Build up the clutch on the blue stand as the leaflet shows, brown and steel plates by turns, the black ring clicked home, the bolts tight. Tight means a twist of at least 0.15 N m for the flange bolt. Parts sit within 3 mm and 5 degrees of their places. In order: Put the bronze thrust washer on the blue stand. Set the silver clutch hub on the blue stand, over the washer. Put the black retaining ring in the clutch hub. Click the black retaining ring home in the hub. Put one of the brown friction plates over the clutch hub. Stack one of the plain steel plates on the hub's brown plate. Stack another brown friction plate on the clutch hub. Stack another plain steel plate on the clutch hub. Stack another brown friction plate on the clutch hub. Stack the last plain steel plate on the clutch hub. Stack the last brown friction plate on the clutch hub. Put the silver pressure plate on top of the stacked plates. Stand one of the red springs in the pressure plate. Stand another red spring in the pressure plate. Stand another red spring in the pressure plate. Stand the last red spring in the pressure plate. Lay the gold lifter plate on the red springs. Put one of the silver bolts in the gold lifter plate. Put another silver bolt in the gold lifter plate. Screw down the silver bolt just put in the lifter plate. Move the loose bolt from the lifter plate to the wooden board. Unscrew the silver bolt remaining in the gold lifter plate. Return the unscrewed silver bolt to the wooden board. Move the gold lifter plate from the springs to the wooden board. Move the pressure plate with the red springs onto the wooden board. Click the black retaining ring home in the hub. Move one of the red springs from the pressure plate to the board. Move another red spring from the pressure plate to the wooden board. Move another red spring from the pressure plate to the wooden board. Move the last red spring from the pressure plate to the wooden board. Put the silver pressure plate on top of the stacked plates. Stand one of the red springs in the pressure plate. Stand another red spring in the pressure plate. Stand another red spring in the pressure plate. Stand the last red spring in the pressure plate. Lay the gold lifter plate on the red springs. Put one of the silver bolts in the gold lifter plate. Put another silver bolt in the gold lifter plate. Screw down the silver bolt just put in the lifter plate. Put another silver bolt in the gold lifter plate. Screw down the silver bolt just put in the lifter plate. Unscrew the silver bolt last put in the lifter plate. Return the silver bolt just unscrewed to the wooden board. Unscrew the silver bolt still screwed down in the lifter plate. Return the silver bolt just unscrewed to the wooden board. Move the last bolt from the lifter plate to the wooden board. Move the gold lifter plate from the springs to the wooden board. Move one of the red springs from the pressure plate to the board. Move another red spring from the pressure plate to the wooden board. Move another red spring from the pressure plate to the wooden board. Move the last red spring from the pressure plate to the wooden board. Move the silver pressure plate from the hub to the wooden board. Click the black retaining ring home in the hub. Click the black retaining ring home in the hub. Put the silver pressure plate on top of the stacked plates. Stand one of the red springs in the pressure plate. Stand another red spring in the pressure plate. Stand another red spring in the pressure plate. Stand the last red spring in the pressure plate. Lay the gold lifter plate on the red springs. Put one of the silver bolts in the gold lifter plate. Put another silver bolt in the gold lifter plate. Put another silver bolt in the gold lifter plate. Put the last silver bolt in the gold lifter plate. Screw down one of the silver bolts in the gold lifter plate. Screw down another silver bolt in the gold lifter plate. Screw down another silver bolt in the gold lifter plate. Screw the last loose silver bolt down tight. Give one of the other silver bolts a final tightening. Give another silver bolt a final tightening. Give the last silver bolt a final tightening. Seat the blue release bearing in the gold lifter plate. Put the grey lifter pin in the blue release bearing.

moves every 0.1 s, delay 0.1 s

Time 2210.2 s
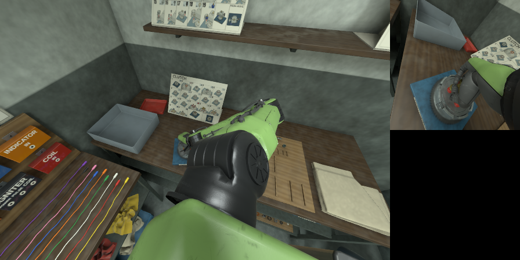C552 R488668348498600502444498583000t518536606i520556608m507545563r490542556e567583332 E434552

R500500500501516500500
R501500500500516500500
R501500500500515500500t501505498i500494496r500501500
R500500500500509499500t500502499i500498499r500501500
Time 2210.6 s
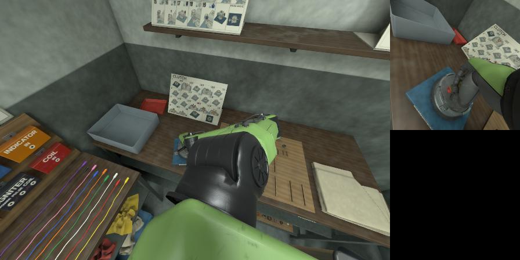C552 R488668348498600502466497594000t518536606i520556609m507545563r490542556e568594324 E434552

Rt500499500i500501500r500499500
Rt500497500i500502500r500499500
Rt500495501i500503500
Rt500498500i500503500
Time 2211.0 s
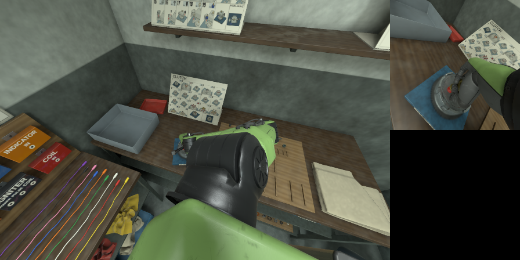C552 R488668348500600503471497596002t518534606i520558608m507545563r490542556e567598321 E434552

Ri500504500m500500502r500500502
Ri499503500m500499505r500499505
Rm500500506r500498507
Rt500499501m500500506r500498506
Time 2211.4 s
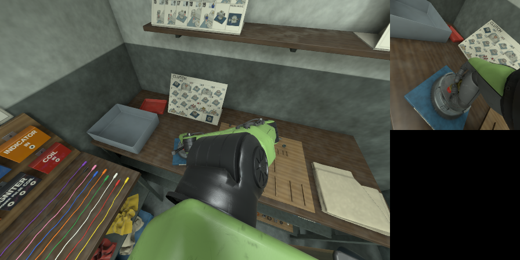C552 R488668348500600503470497596005t518533606i519562609m507544566r490541559e567598321 E434552

Rm500500506r500499505
Ri499499499
Rr500500502
R500500500500499500500m500500501
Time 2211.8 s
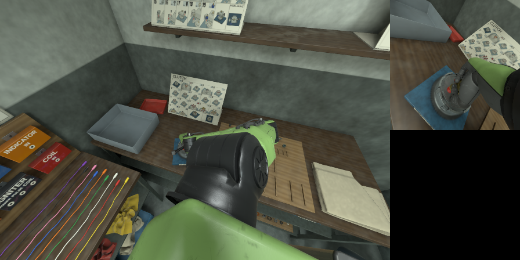C552 R488668348500600503470497595005t518532607i518562608m507544573r490540565e567598321 E434552

R500500500500494501500
R500500501500488501500
R499500501500485501500
R499500500500484500500
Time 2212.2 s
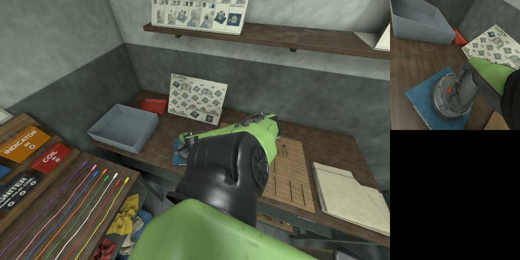C552 R488668349498600503459497591005t518532607i518561608m507544574r490540566e568593324 E434552

R499500499499484500500
R500500499499484499500
R500500500499484499500
R500500500499484498500
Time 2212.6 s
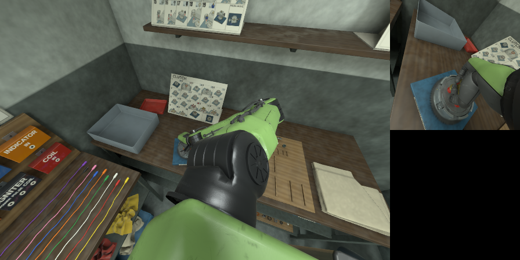C552 R488669348499600501438498579005t518532607i518561608m507544574r490540566e567583332 E434552

R500500500499484498500
R499500500499484497500
R499500500499485497500
R500500500500485497500
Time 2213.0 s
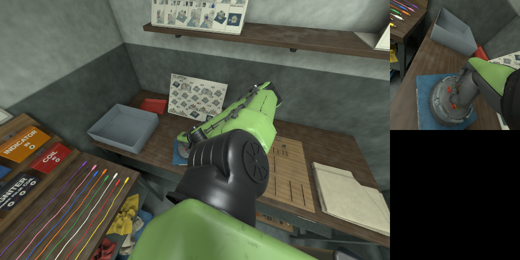C552 R487669348502600500421502562005t518532607i518561608m507544574r490540566e562573339 E434552

R499499499500484496500
R499499499500484496500
R499500500501484496500
R500500500501486497500
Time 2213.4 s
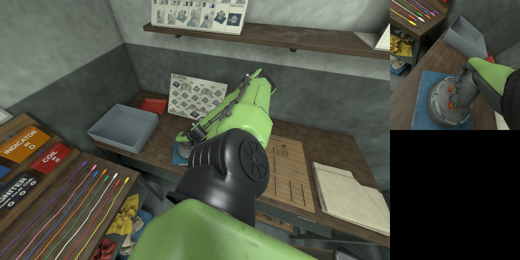C552 R487669348508600501409506542005t518532607i518561608m507544574r490540566e556565345 E434552

R500499499501491498500
hold
R500500500
Rt500504500i501496500
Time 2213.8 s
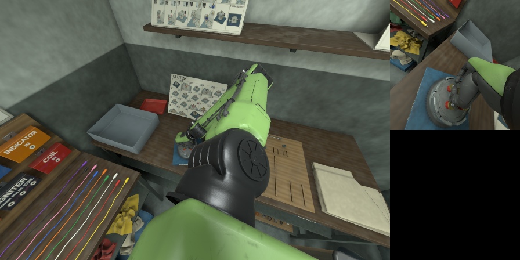C552 R487669348510599504405508531005t518532607i518561608m507544574r490540566e552562347 E434552

Rt500505500i501495500
hold
Rt500498500i500495500
Ri500499500
